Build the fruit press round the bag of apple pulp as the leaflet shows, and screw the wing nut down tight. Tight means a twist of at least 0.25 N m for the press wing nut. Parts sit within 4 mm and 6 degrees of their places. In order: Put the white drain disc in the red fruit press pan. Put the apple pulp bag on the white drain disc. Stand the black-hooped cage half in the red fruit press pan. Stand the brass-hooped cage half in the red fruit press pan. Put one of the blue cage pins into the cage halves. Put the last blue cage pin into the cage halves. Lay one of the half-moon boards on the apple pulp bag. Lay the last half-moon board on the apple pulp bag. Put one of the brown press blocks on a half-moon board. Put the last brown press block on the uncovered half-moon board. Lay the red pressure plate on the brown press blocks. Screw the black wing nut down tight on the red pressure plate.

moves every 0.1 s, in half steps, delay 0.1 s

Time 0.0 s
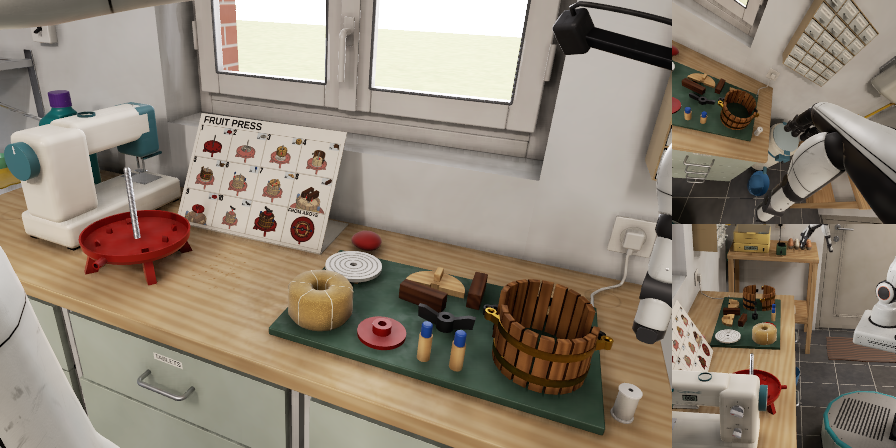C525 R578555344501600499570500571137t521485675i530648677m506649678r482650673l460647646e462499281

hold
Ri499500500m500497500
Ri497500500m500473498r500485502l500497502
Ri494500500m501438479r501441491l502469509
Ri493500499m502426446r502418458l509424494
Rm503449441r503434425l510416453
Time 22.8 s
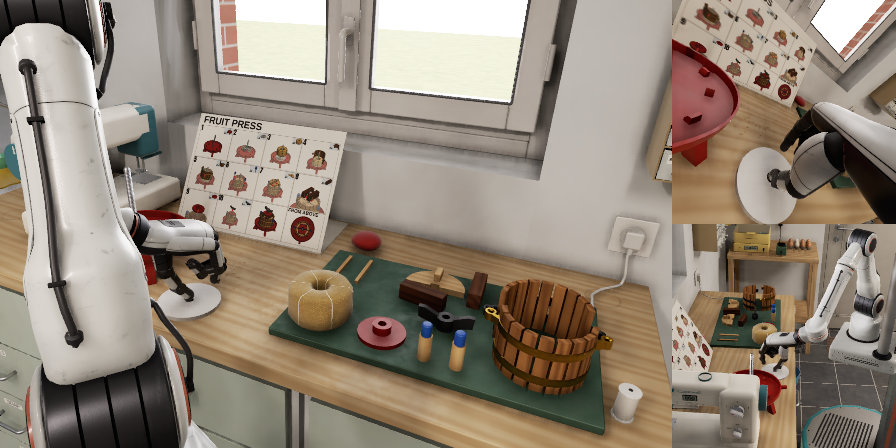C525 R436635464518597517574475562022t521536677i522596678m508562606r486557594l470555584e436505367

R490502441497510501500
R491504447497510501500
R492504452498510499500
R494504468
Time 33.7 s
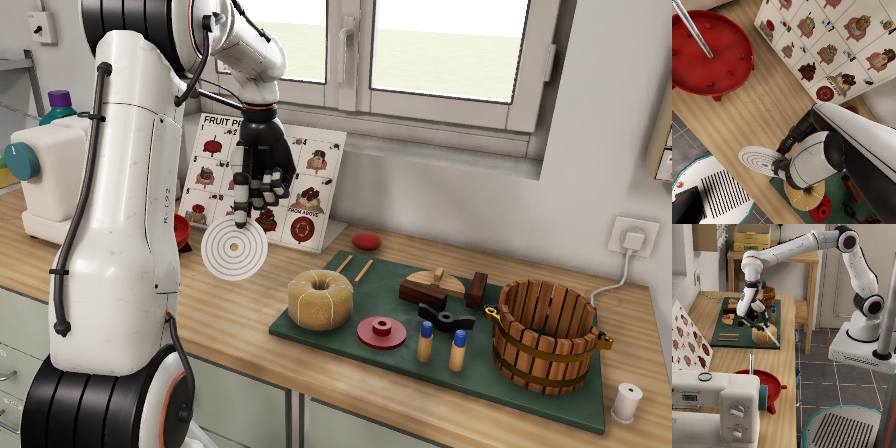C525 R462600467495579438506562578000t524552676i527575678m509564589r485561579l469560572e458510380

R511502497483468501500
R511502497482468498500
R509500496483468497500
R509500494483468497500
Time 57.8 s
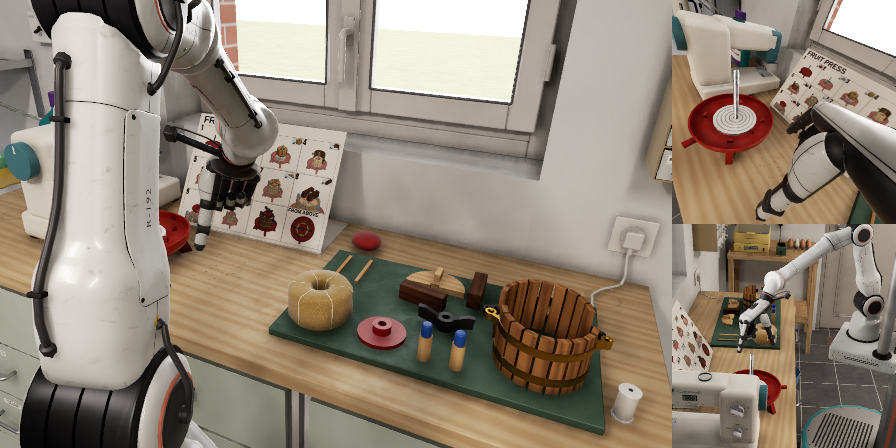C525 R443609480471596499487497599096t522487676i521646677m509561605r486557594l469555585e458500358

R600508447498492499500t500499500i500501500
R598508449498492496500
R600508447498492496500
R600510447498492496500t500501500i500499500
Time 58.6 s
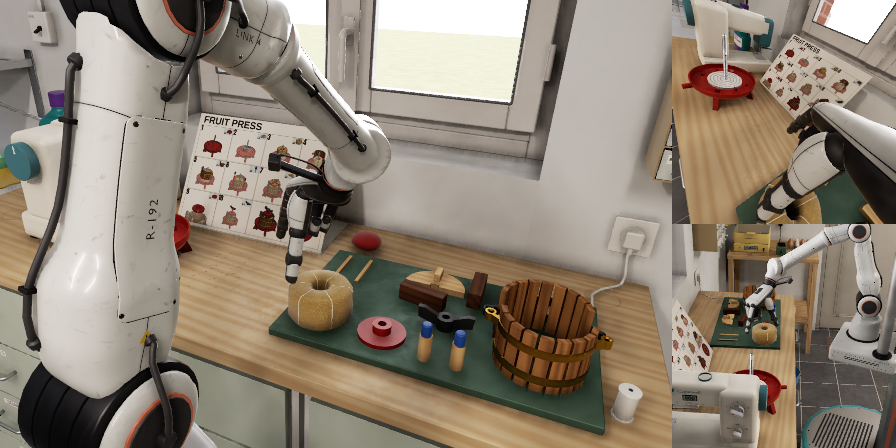C525 R486613457474596496477497597098t521485675i521646677m509561605r486557594l469555585e468501355

R563506467497496498500
R541504476498496499500
R519502488
hold
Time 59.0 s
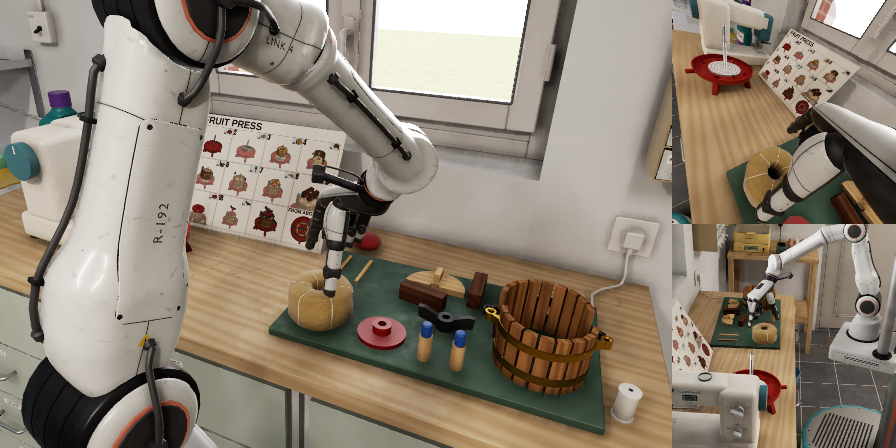C525 R498614451475597495474498597099t521485675i521648676m509561605r486557594l469555585e471502355

hold
R499498497498500499500
hold
hold
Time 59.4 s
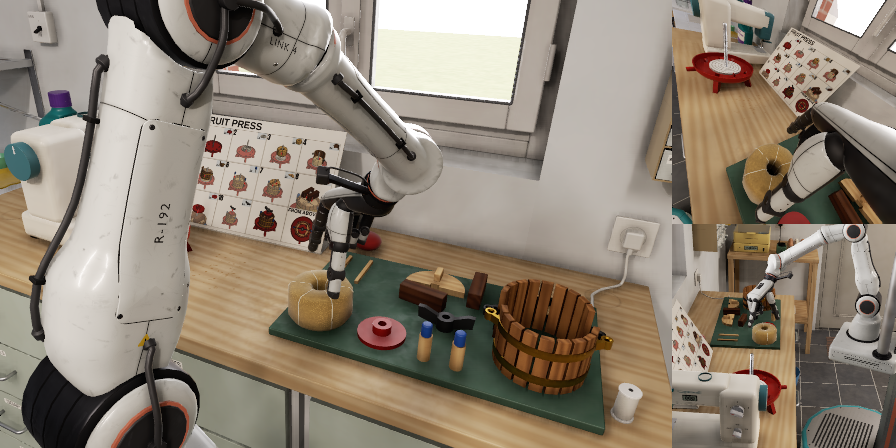C525 R498614451475597494474499597099t521485675i521648676m509561605r486557594l469555585e471502355

hold
Ri502500500m499500506
Ri506501500m498505529
Ri509502500m498535559
Ri509504499m500567559
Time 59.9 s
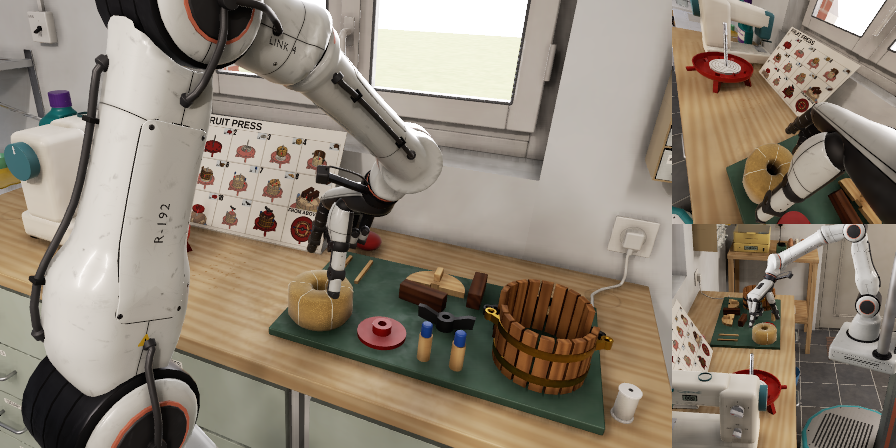C525 R498614451475597494474499597102t521484675i528645678m507570643r486557594l469555585e471502355

Rm502577535
Ri503503499m502542510
Rm501522500
hold
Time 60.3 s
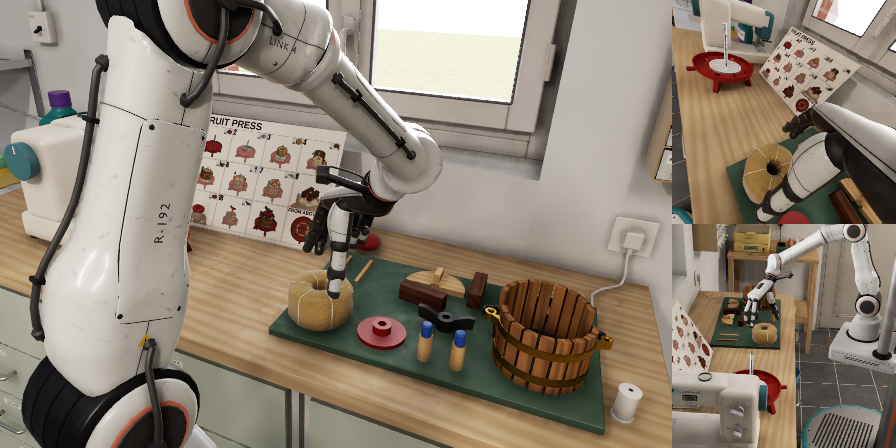C525 R498614451475597494474499597137t521485675i533645678m509643678r486557594l469555585e471502355

R499502497
R499518497
R499536497
R501538498502500501500
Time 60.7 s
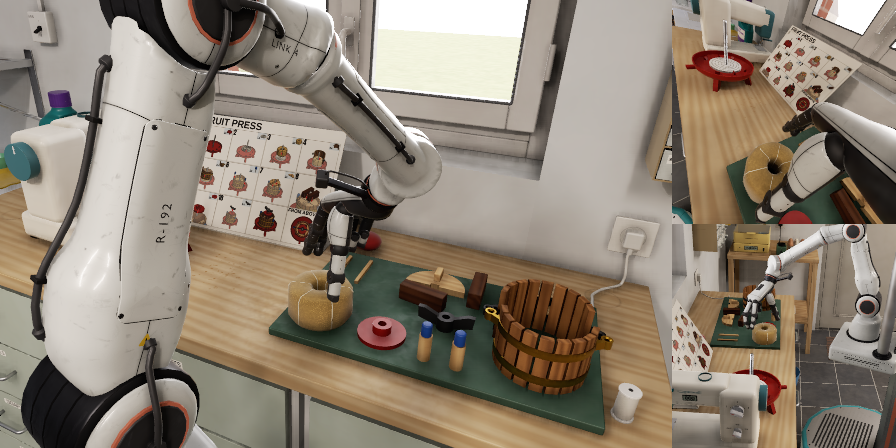C525 R498618451475597494474499597137t521485675i533645678m509649678r486557594l469555585e473502357

R499532497
R499528497
R499528497
R499526497
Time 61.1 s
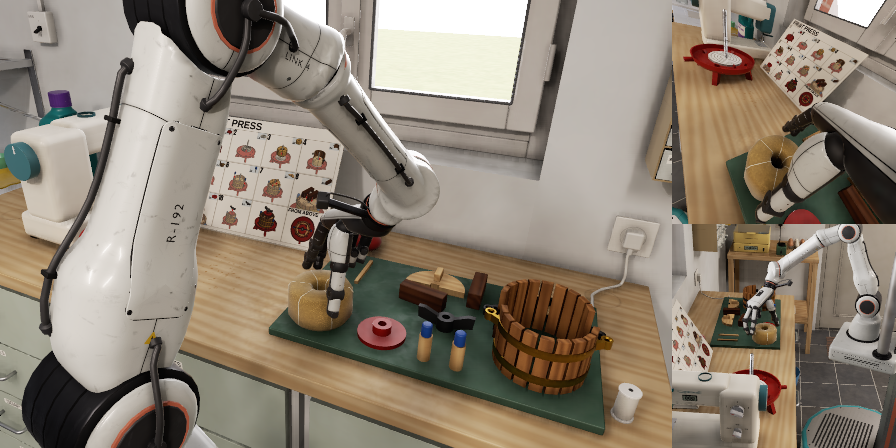C525 R498625451474597495474498596137t521485675i533645678m509649678r486557594l469555585e475504360

R499524497t500507501i500499500m500496500
R501514498t500509501i500497500m500494500
R499506497t500508500m500494500
Rt500506500i501507498m500494500
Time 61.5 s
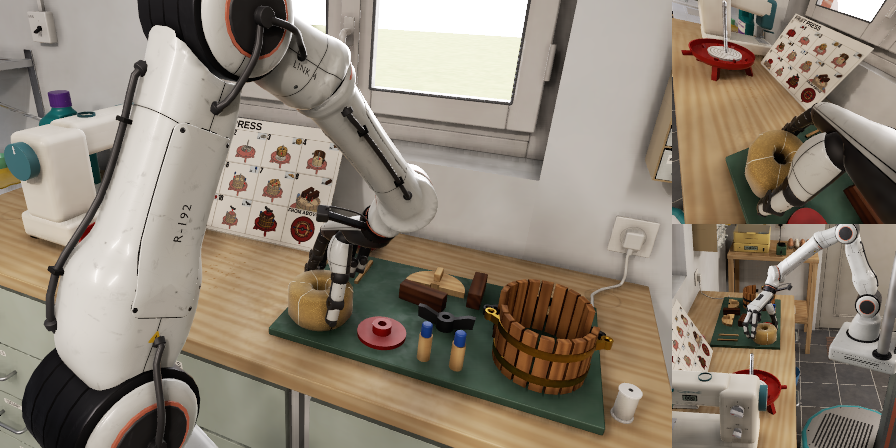C525 R498629451474597495474498596127t522493676i533639680m509644678r486557594l469555585e477505362

Rt500501500m500494500
Rm500494500
R501498498i500503499m500494500
Rm500494500
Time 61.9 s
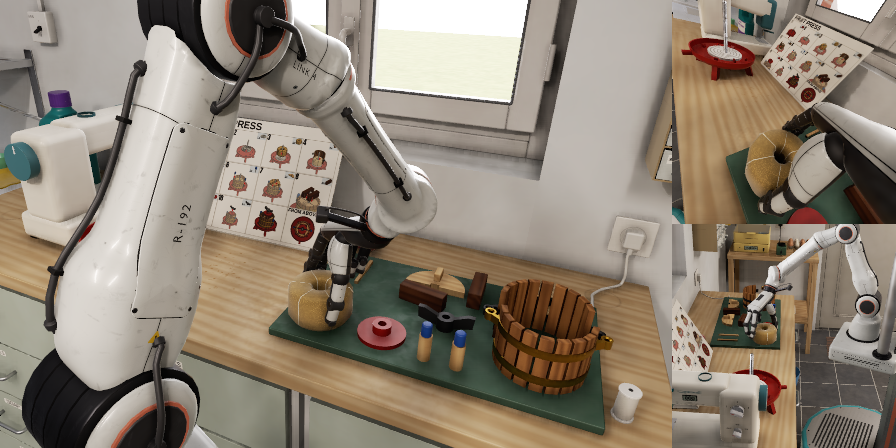C525 R498629451475597495474498596125t522494676i534645678m509636678r486557594l469555585e477505362

Rm500494500
Rm500495500
Rt500502500m500499500
Rt500515502i500496501m500494500r500500498l501501498
Rt500528502i499490503m500488500r500500496l501501496
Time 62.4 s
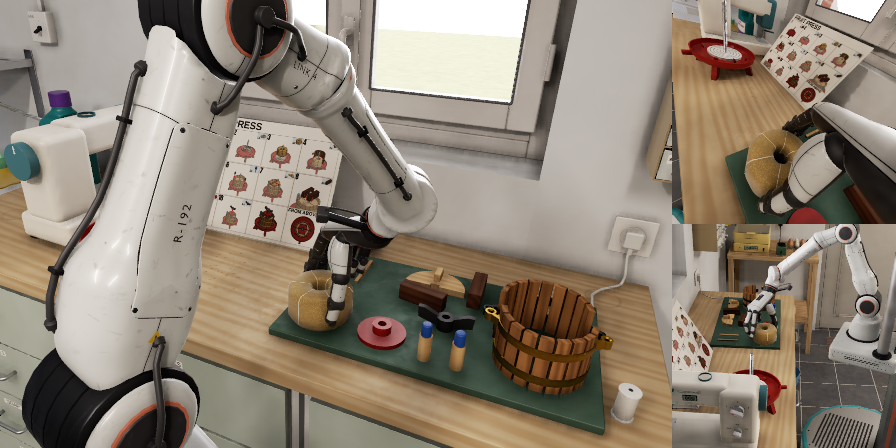C525 R498629451475597495474498596120t522496676i533642679m509631678r486557593l470555584e477505362

Rt501538501i499486503m500482499r500500496
Rr500500496l501501496
Rt501536500m500480498r500500496l501501496
Rr500501496
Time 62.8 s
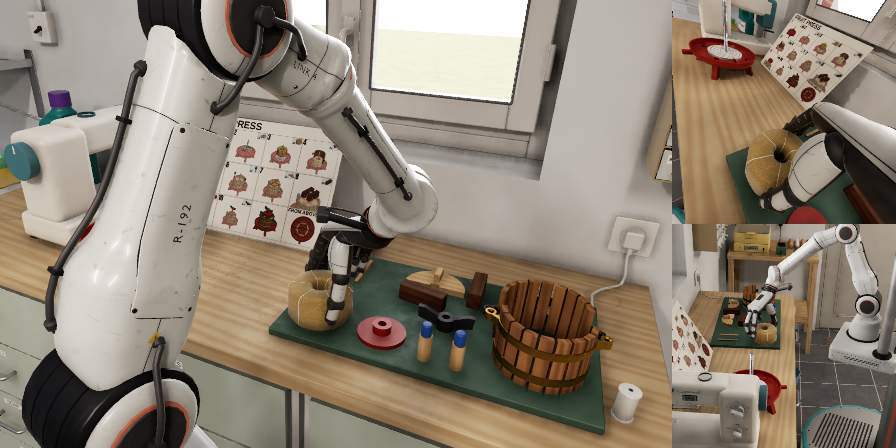C525 R499629450475597495474499596114t522499677i533636681m509631678r486557587l470557579e477505362

Ri500493501r500501496l500501497
Rr500501496l500501497
hold
R497492501r499501497l500501497
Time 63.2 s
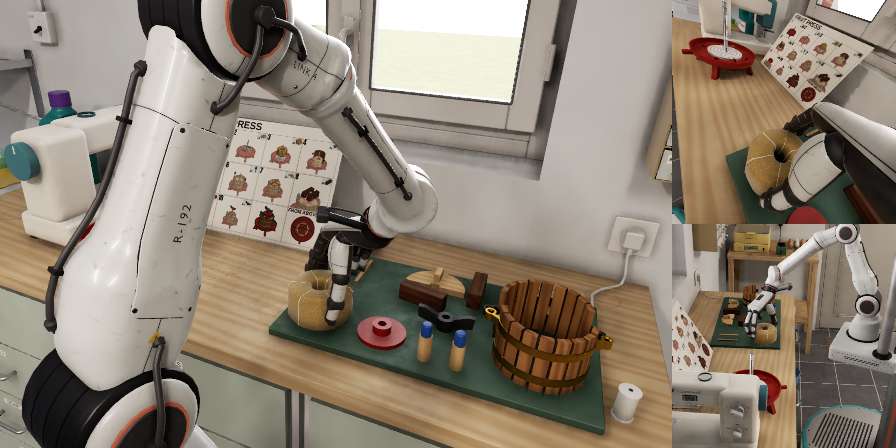C525 R499629450475597495474499596113t522499677i533635680m509631678r486558583l470558575e477505362

R497468501
R494440501m500479498r499502498l500501498
R478416509
R458406518500498500500
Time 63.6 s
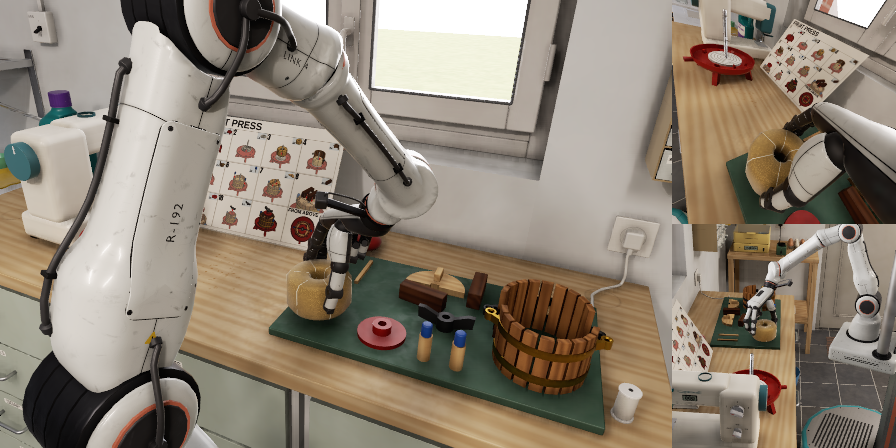C525 R496619452475597495474498597113t521500677i534635680m508632678r486560580l469559572e472502357

R436420531r500502499
R422440538
R412452542
R411450543
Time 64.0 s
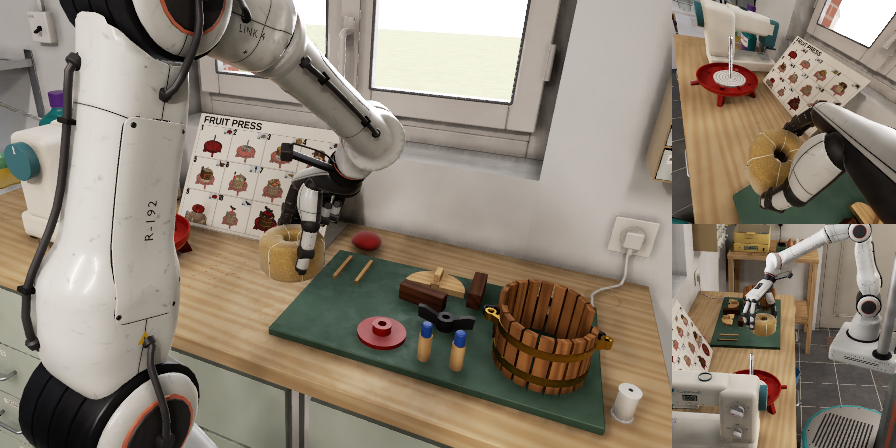C525 R480606460475597494473499596113t521500677i534635680m508632678r486561579l469559572e464500353

R411452541
R413454540
R412452542
R412452542
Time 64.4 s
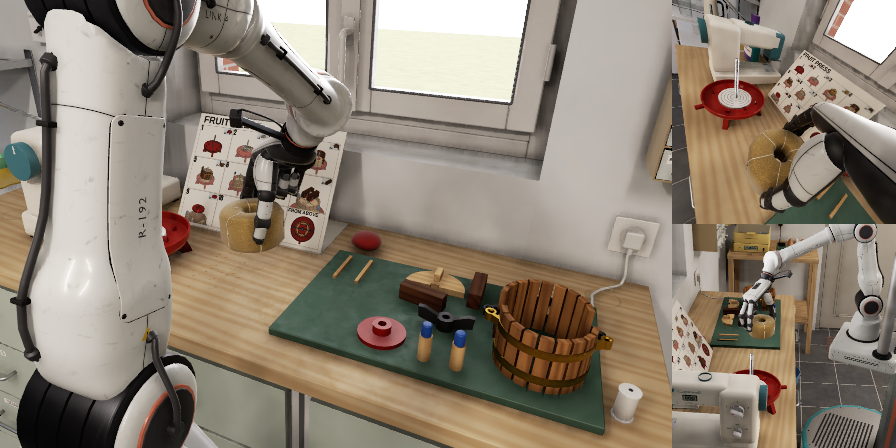C525 R461597470475597494473499596113t521500677i534635680m508632678r486561579l469559572e459499352

R412452542
R413454540
R413452540
R413452540
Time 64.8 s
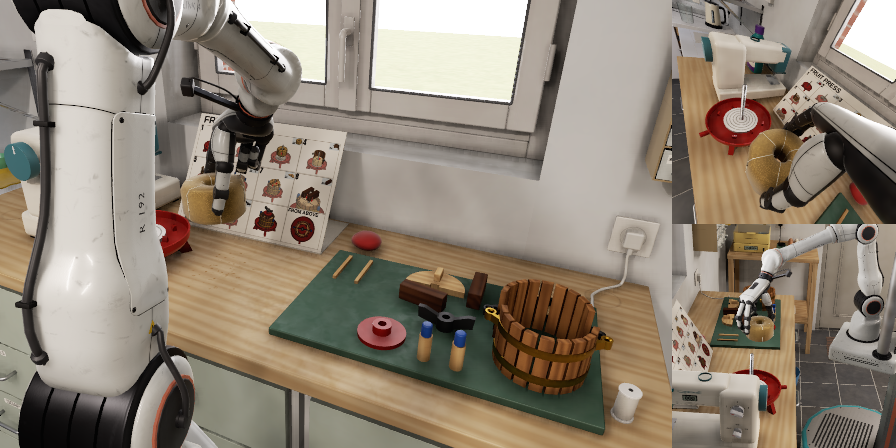C525 R441587479475597494473499596113t521500677i534635680m508632678r486561579l469559572e456499354

R413452540502498501500
R415452541
R414454543
R412452542
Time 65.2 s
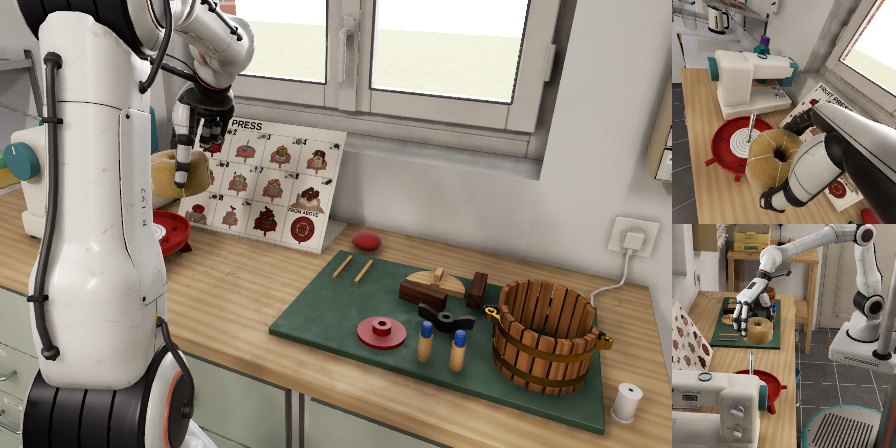C525 R422578489476597493472500596113t521500677i534635680m508632678r486561579l469559572e453501361

R413454540
R413452540
R412454542
R416462539504500500500
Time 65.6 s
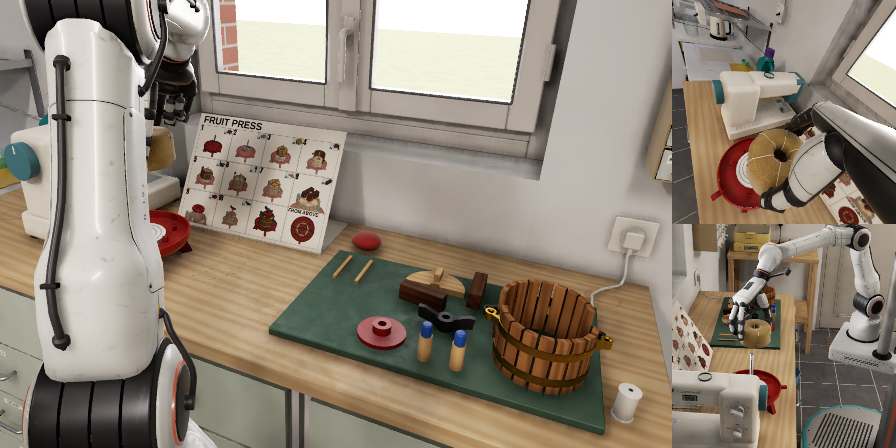C525 R402569499476597493472500596113t521500677i534635680m508632678r486561579l469559572e448505370

R444492526
R470518514
R490518505
hold
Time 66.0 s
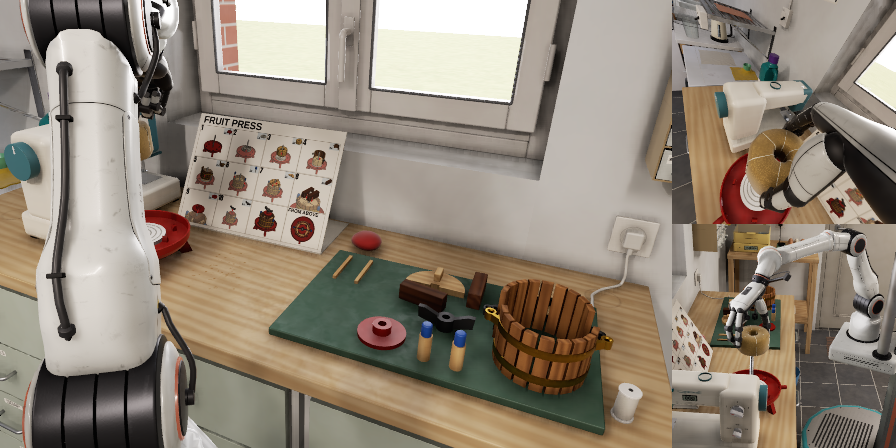C525 R393571503476597494472499596113t522500677i534636680m508632678r486561579l469559572e445508375

hold
hold
R502496497
Ri498494501m501478498
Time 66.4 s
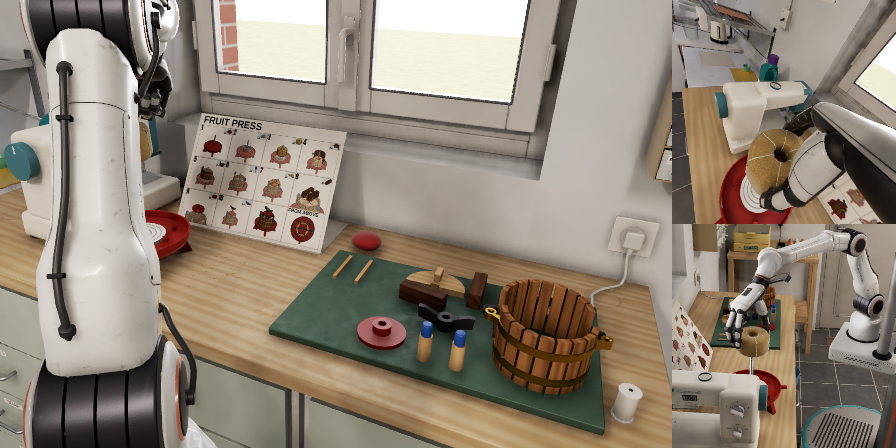C525 R393571503476597495472498596113t522500677i534636680m508632678r486561579l469559572e445507375

hold
hold
hold
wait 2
R506508499498500503500
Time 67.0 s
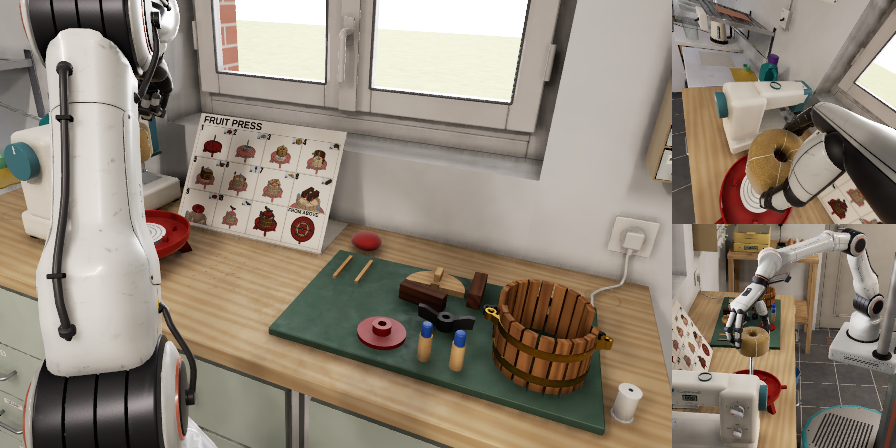C525 R393571503476597495472498596113t522500677i533636680m508632678r486561579l469559572e445507375

R511522502499500506500
R511530502
R504528498
R500538496
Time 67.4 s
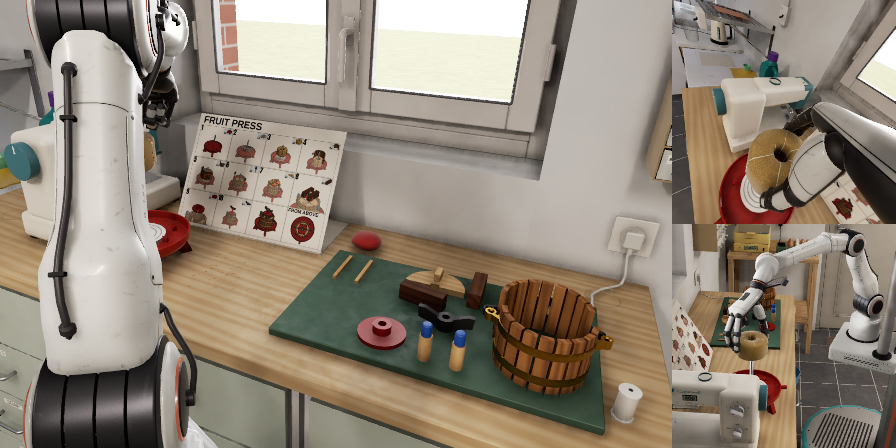C525 R394578504473596494472498596113t522500677i533636680m508632678r486561579l469559572e445508376

R499550497
R502562497
R502564497
R502562497
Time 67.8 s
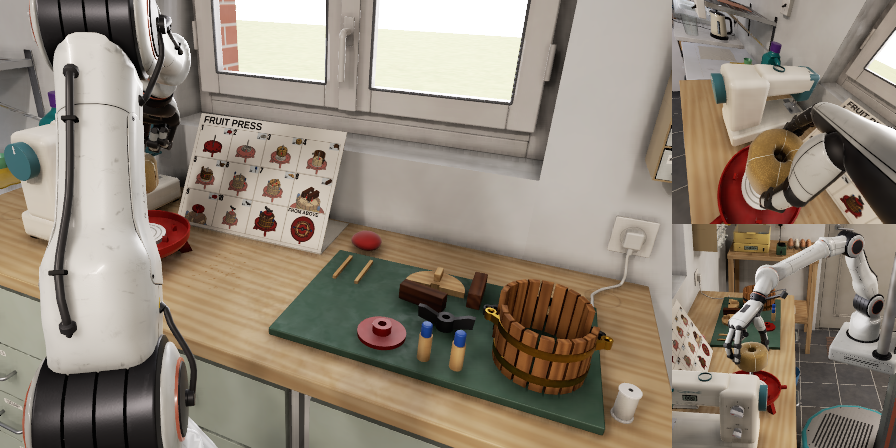C525 R394592504473596494472498596113t522500677i533636680m508632678r486561579l469559572e445509378

R502562497
R502564497
R502562497
R501550498
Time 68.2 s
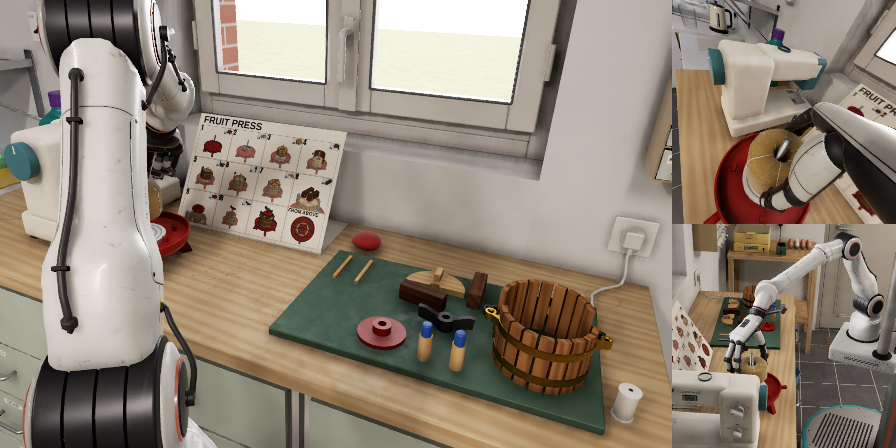C525 R394607504473596494472498596113t522500677i533636680m508632678r486561579l469559572e444512382

R502542497
R502528497
R502518497t500534500
R499504497
